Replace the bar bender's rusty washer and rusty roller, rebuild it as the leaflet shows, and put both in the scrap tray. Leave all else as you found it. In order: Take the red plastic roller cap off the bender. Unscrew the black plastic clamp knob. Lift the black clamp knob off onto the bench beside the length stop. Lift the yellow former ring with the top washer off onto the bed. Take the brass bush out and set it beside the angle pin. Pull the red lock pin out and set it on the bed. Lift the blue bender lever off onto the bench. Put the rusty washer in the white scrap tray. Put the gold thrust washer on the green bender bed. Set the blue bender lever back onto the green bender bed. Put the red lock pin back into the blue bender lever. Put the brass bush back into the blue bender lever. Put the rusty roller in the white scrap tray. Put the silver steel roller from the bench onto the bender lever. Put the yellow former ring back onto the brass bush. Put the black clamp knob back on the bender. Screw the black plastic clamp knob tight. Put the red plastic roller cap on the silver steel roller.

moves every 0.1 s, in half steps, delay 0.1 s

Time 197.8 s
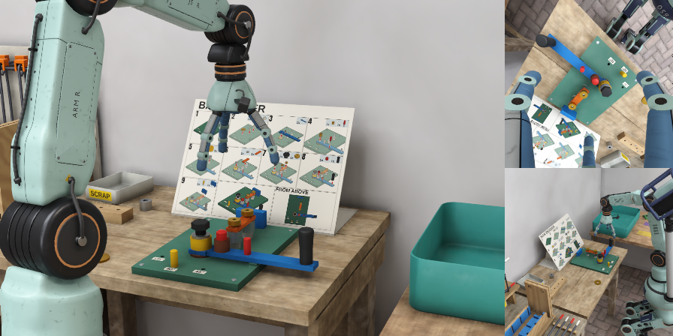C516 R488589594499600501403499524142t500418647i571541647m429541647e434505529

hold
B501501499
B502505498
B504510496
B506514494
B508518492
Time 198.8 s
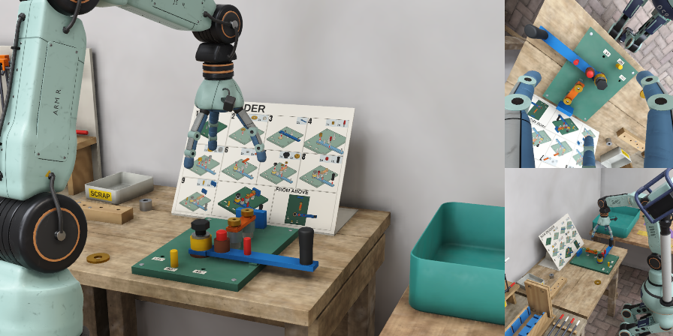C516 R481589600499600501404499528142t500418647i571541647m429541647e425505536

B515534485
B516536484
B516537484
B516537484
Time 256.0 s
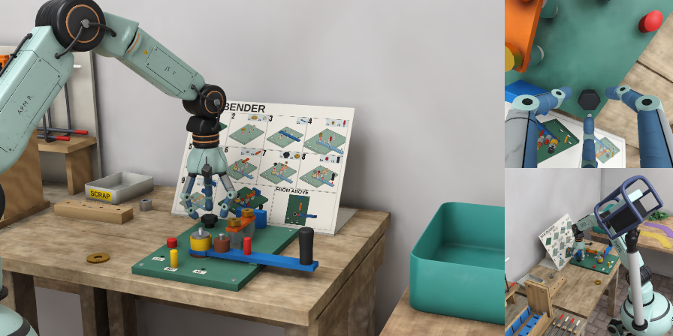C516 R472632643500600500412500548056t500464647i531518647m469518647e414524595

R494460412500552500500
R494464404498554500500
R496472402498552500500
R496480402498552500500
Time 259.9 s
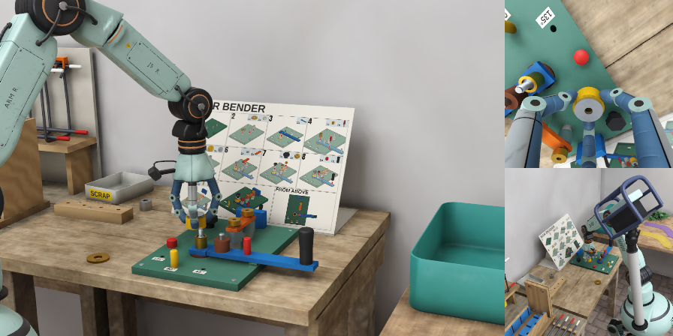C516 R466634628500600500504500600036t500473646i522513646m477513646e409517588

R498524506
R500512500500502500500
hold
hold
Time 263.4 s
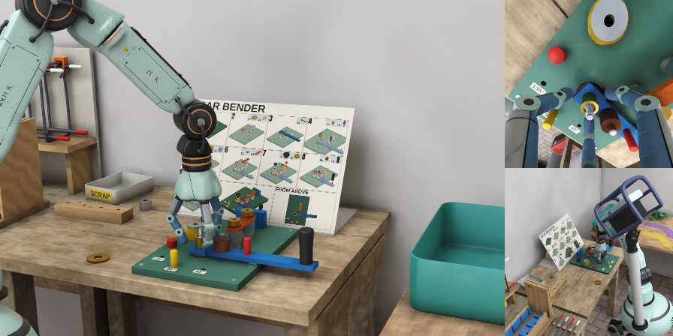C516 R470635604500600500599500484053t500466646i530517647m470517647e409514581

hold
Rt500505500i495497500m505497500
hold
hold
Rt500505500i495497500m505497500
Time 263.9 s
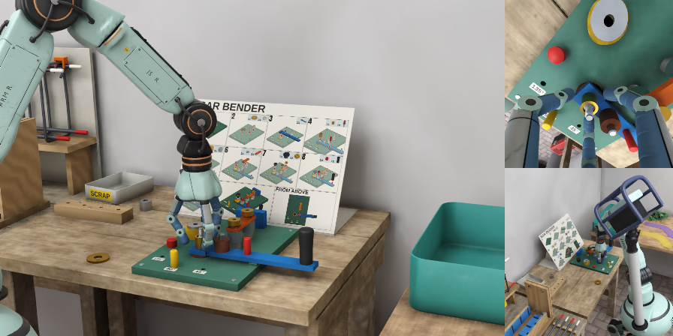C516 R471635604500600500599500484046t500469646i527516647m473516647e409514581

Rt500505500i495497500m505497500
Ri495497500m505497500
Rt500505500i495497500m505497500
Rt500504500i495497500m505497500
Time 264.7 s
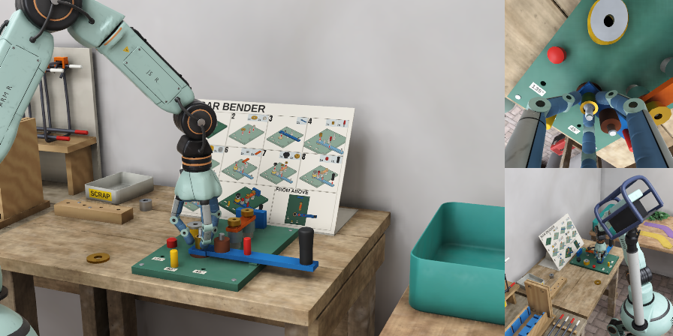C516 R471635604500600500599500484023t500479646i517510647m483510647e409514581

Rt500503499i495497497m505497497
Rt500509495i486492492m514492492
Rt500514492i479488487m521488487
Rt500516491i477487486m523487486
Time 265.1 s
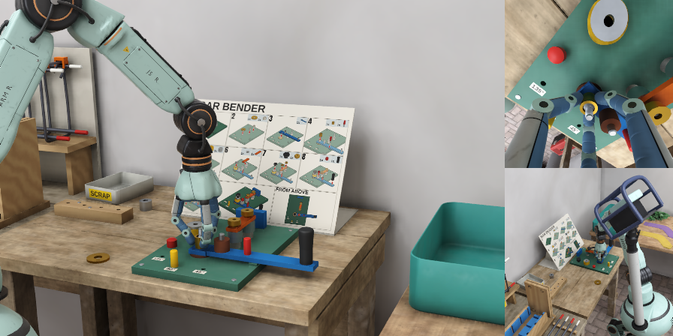C516 R471635604500600500599500484020t500482646i516509647m484509646e409514581

R500496500
R500490500m522488487
R500478500
R500464500
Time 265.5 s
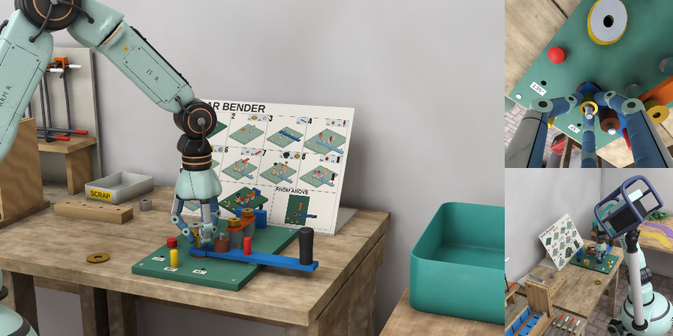C516 R471634604500600500599500484018t500483646i515508646m485508646e409514580

R500454500
R500446500
R486454496500504500500
R462476492500512500500
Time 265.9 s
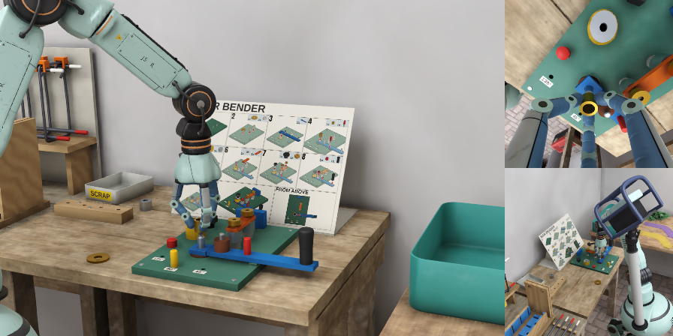C516 R471625604500600500599500484018t500483646i515508646m485508646e404511578

R440504488500520502500
R428530484500526502500
R426546482500530500500
R428552484500530500500
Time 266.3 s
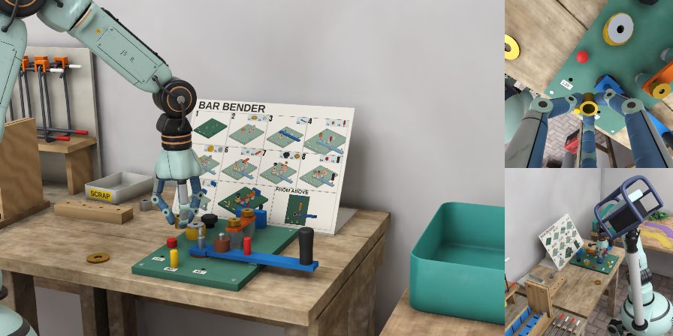C516 R459625602500600500596500471018t500483645i515508646m485508646e396507575

R442550488500526500500
R462546492500522500500
R482536496500514502500
R494524498
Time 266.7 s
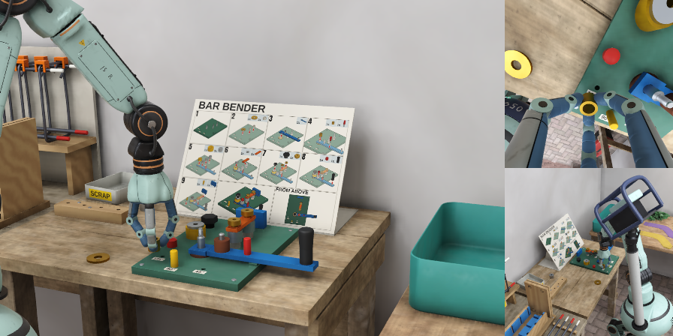C516 R447636599501600500588499452018t500483645i515508646m485508646e394507575

R500512500
hold
hold
R500500500
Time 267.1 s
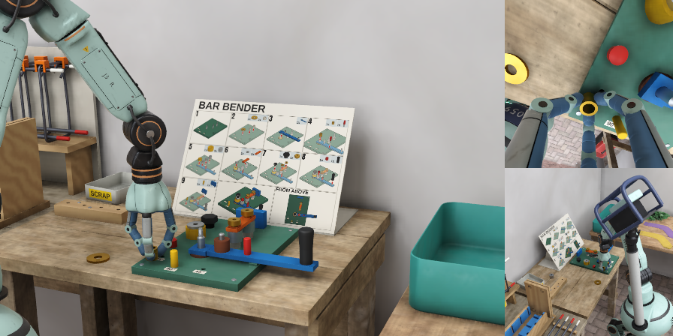C516 R446639599500600500587500450018t500483645i515508646m485508646e396508577

hold
Rt500508496i488494494m511494494
Rt500500499i499500500m501500500
Rt500498500i502501500m498501500
Rt500496500i504502500m497502500
Rt500493500i507504499m494504499
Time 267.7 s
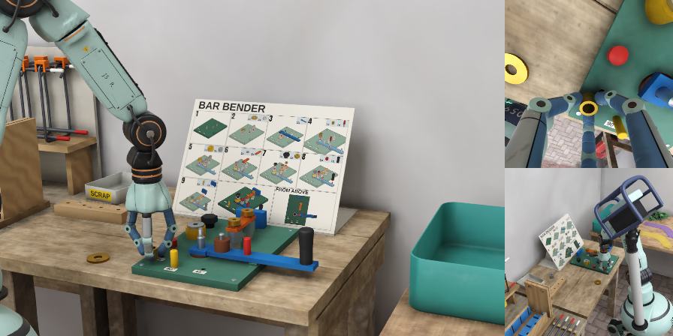C516 R446639599500600500587500450022t500480646i516509647m483509647e396508577

Rt500493501m493504500
Rt500496501i504503500m495503500
Rm498501501
R500496500
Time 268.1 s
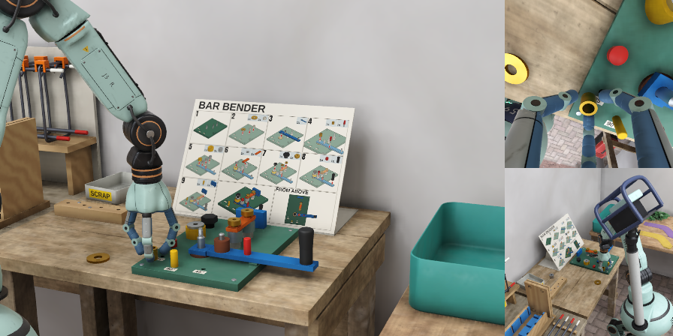C516 R446639599500600500587500450036t500474646i522513646m477513646e396508577

R500490500
R506476500500502498500
R516458498500506498500
R536450494500512500500
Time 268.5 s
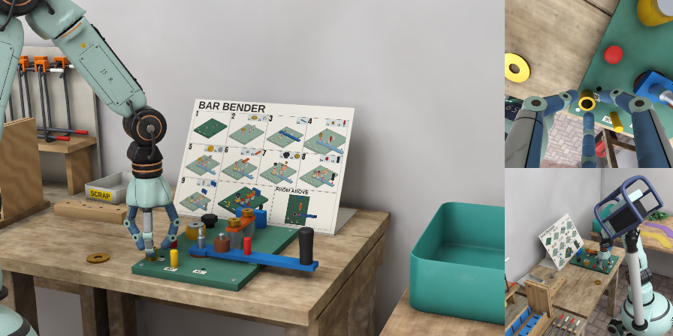C516 R447635599500600500586500449036t500474647i522513646m477513647e394507575

R562450492500518502500
R582454492500522500500
R592460490498526500500
R594468488498526500500
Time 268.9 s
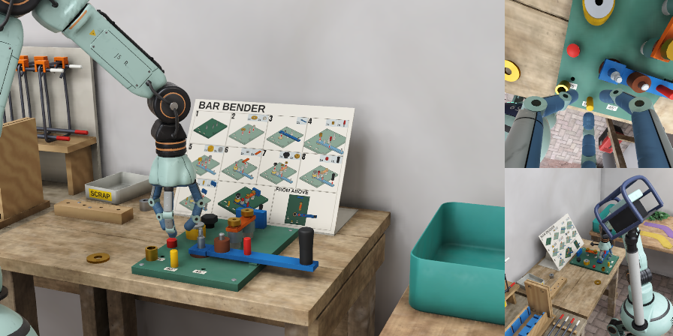C516 R461625597500600500578500438036t500474647i522513646m477513647e395507574

R596472488500526500500
R596476490500524498500
R598482490500524498500
R586506490500518498500
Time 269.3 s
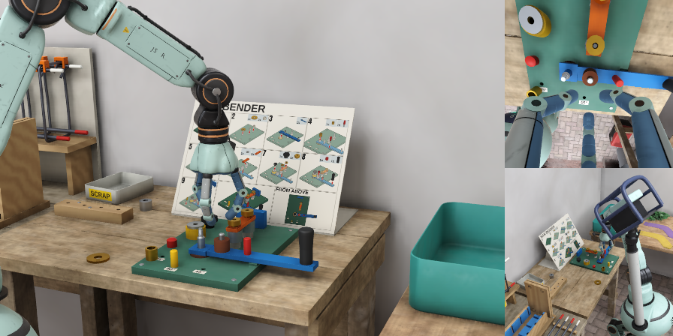C516 R482619594500600500565500424036t500474647i522513646m477513647e407511575

R564542492500510498500
R538562496
R514562500500502498500
R500550500
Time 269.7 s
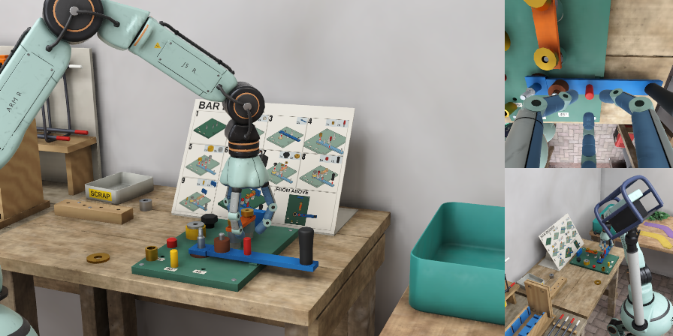C516 R495628593500600500559500419036t500474647i522513646m477513647e420519577

R498534500
R500518500
hold
hold
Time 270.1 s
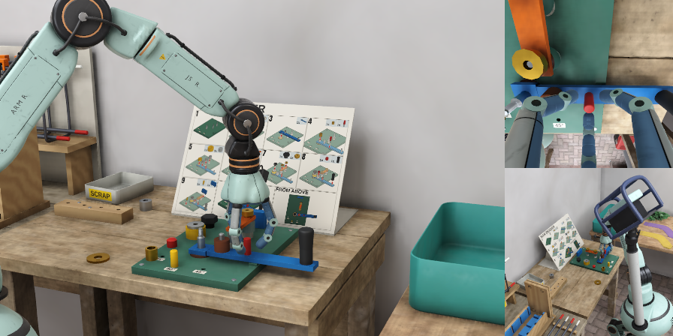C516 R494634593500600500559500419036t500474647i522513646m477513647e424521578

hold
Rt500505500i497498500m505497500
hold
Rt500505500i496498501m505497500
Rt500505500i496498500m505497499
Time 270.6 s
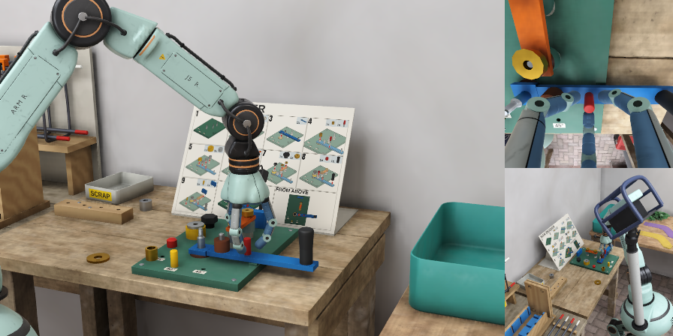C516 R494634593500600500559500419028t500478647i520512646m481511647e424521578

Rt500505500i496498500m505497500
Rt500505500i495497500m505497500
Rt500505500i496497500m504498500
Rt500505500i496497500m505497500
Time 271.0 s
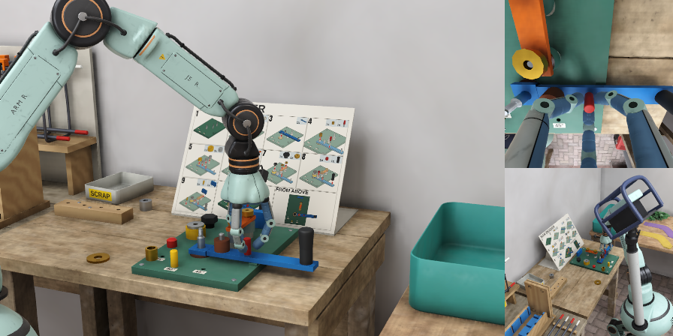C516 R494634593500600500559500419017t500484647i516509647m486508647e424521578

Rt500505500i495497500m505497500
Rt500503500i495497500m505497500
R500502500t500504498i495497497m505498497
Rt500510495i488493493m512493492
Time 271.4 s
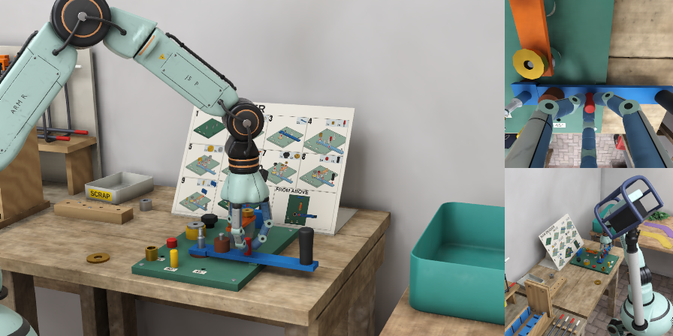C516 R494634593500600500559500419011t500487648i513508648m489506648e424521578

Rt500515491i481489487m519490486
Rt500516491i480488486m520489486
R500494500
R500484500m519489487
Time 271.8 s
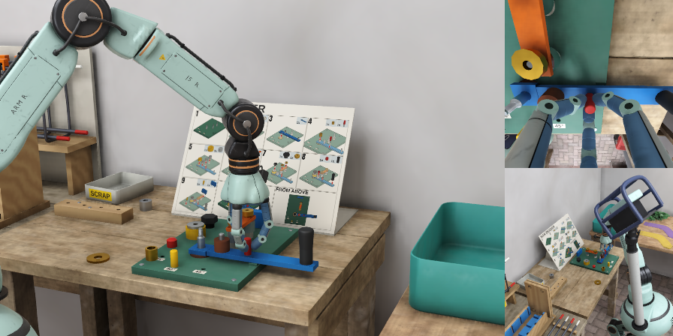C516 R494634593500600500559500419008t500488646i512507646m490505646e424521578

R500470500
R500454500
R484452494500504500500
R456468482500514502500
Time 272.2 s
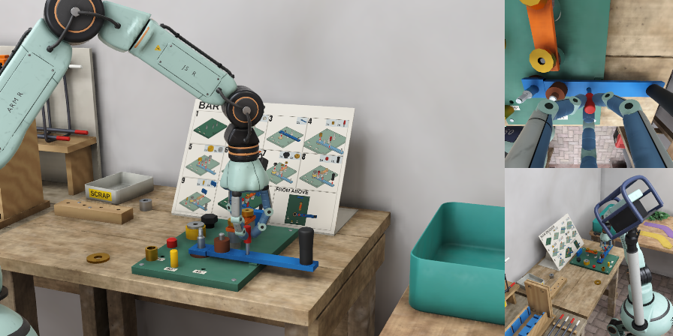C516 R494626593501600500558500419008t500488646i512507646m490505646e421519577

R432488472500522500500
R418506466500526500500
R422514468500528502500
R440514476500526502500
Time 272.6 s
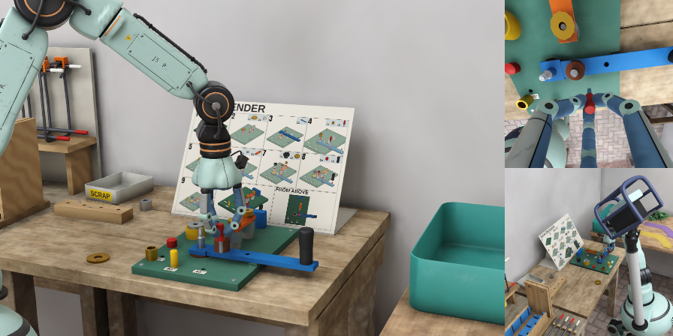C516 R479625587500600500544500410008t500488646i512507646m490505646e410512574

R466508486498516500500
R486504494498508500500
hold
hold
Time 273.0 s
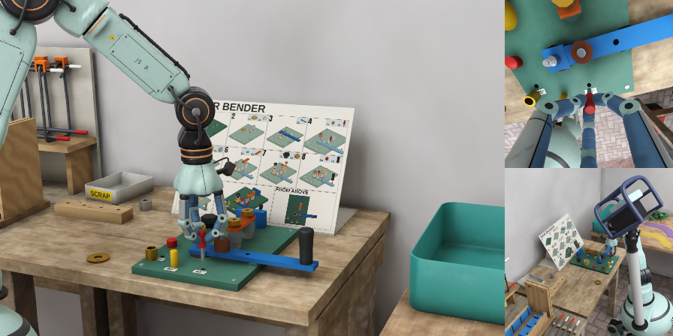C516 R472626584500600500534500406008t500488646i512507646m490505646e404509573

hold
R500510502
R500520502
R500524502
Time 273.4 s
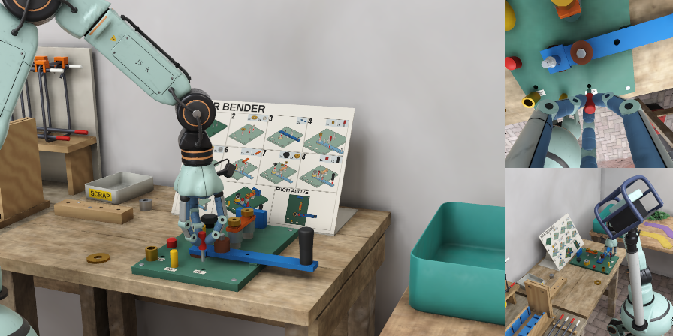C516 R473628584500600500534500406008t500488646i512507646m490505646e405510573

R500522500
R500520500
R500518500
R500516500
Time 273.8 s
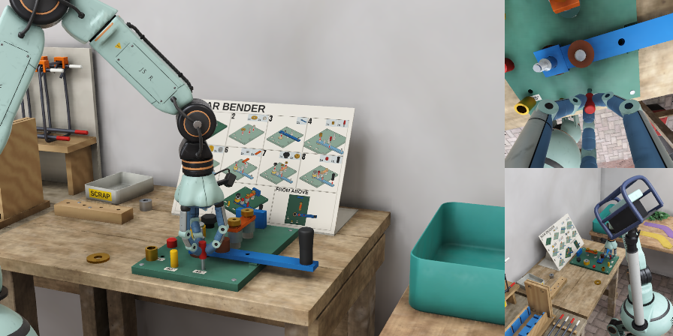C516 R472633584500600500534500406008t500488646i512507646m490505646e408511574

R500514500
R500508500
hold
R500500500
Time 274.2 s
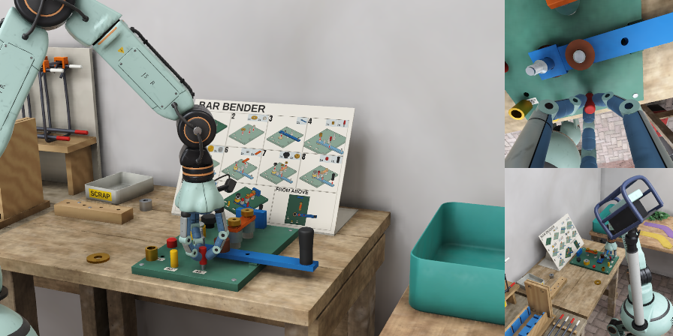C516 R473635584500600500534500406009t500488646i512507646m490505646e409512574

hold
Rt500511494i485491491m514492491
Rt500504498i495497497m505497497
Rt500499500i501500500m499500500
Rt500497500i503502500m497502500
Rt500495500i504502500m496502500
Rt500483500i514508500m484510500
Rt500472500i523513500m475515500
Rt500473500i523513500m475515500
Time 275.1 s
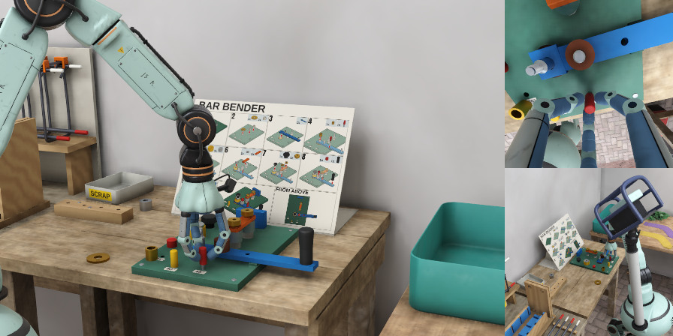C516 R473635584500600500534500406021t500481647i518510647m485508646e409512574

Ri515509500
hold
hold
hold
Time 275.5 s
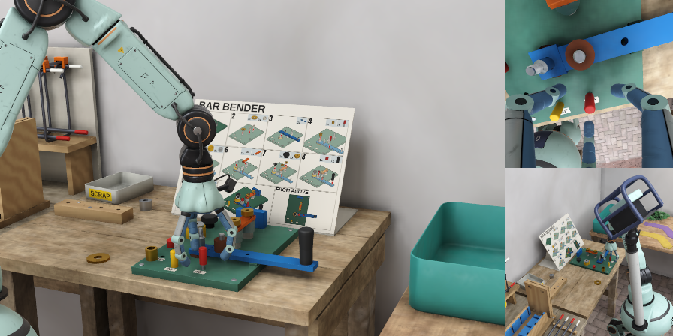C516 R473635584500600500534500406074t500455647i539522647m461523647e409512574

hold
R500494500
R500488500
R500476500
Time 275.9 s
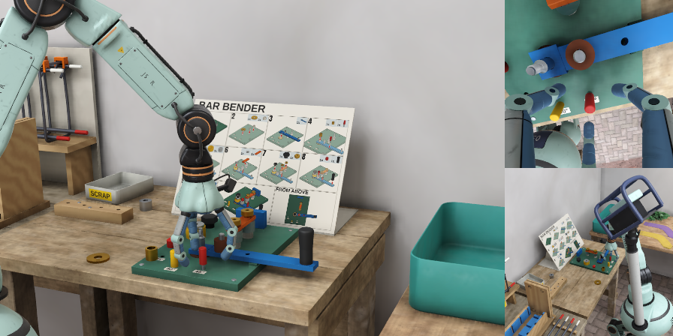C516 R473635584500600500534500406075t500454647i539523647m460523647e409512574

R504466502500504500500
R524464508500524500500
R546468514500550500500
R566484522500570500500
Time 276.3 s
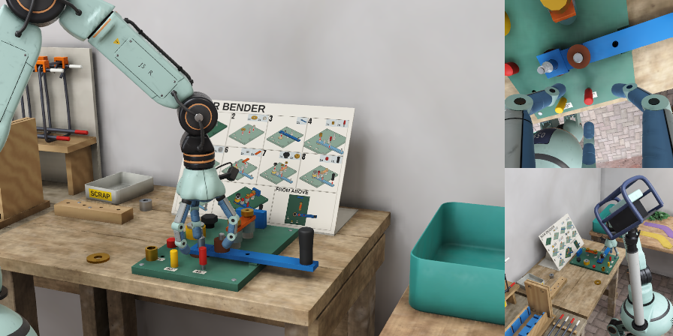C516 R475628585500600500527500404075t500454647i539523647m460523647e407511574

R576500526500582500500
R574520524500578500500
R562536520500564498500
R538550514502538498500
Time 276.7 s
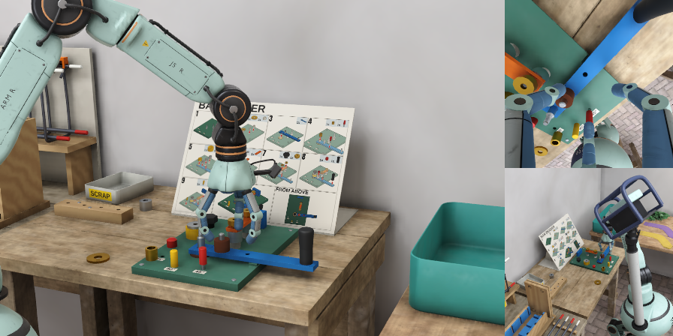C516 R490628590499600499471499404075t500454647i539523647m460523647e418517576

R512554506
R500542500
R498526500
R498512500
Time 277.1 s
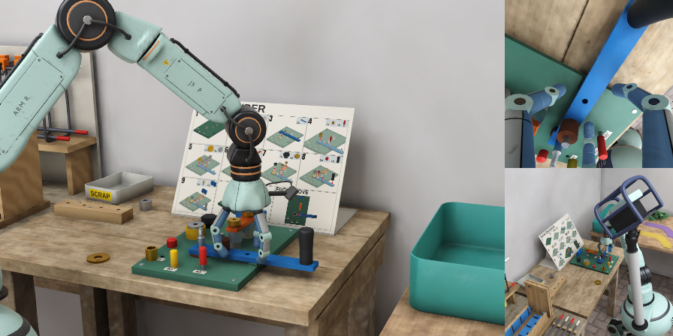C516 R495638592500600500456500410075t500454647i539523647m460523647e426523578

R500504500
hold
hold
Rt500522500i489493500m512493500
Rt500520502
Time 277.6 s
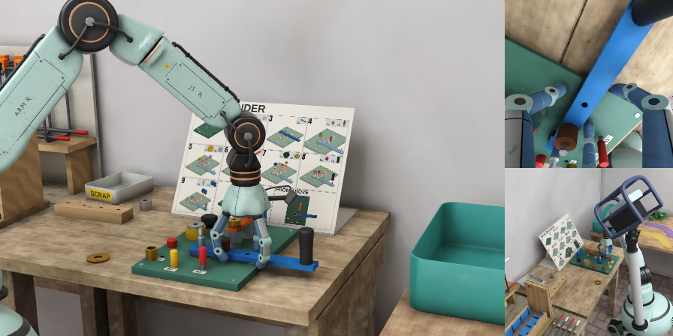C516 R495640592500600500456500410075t500454647i539523647m460523647e426523578

Rt500526498i490494500
Rt500527494
Rt500530489m505496499
Rt500530488i496496499m507493499
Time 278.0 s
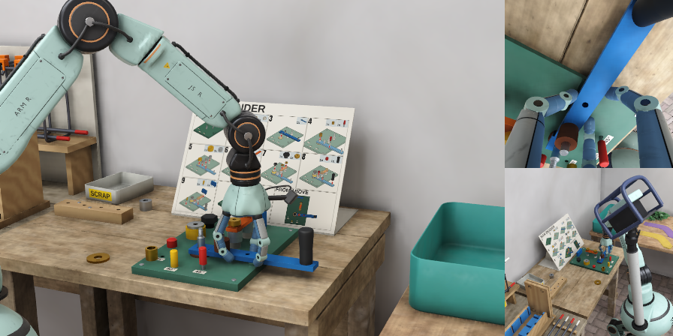C516 R495640592500600500456500410047t500475648i530518647m470519647e426523578

Rt500531485i495489498m509487498
Rt500531483i495480496m511480496
Rt500532481i493474494m512476494
Ri490473492
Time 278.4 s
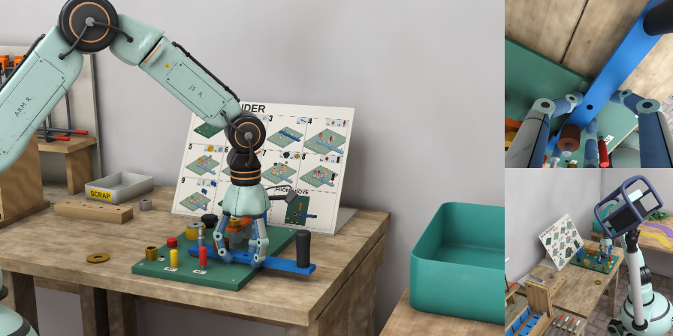C516 R495640592500600500456500410046t500482648i528525647m470523648e426524578

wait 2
R500498500
R500496500500500500500
R500492500500500502500
R500488500
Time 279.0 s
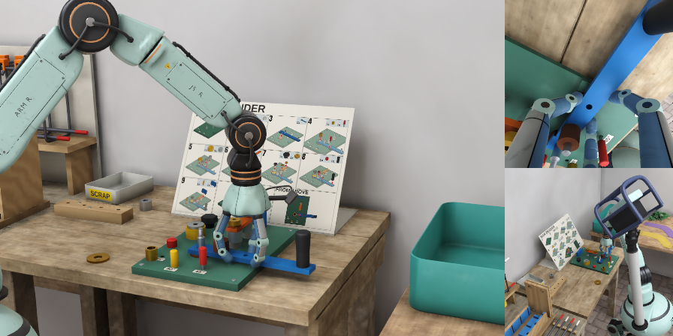C516 R495640592499600500455500411045t500482648i528524647m470522648e427524578

R500484500
R500478500
R500474500502500502500
R500468498
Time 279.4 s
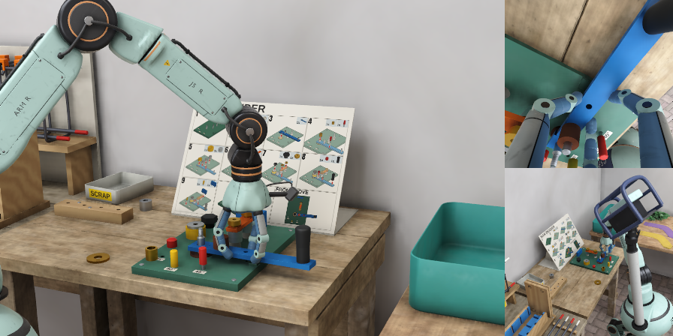C516 R495637592498600501455500411045t500481648i528524647m470522648e426523578

R500466498500498500500
R498466500
R498462500
R498460498
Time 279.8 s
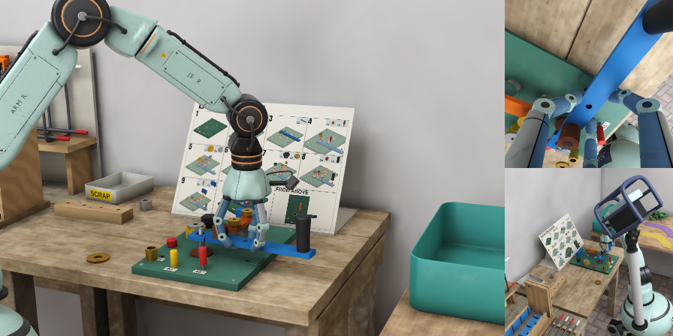C516 R495631592498600501456500410045t500481648i528523647m470522648e424521577

R500454498
R504450496
R518462480500500502500
R534484458502500504500
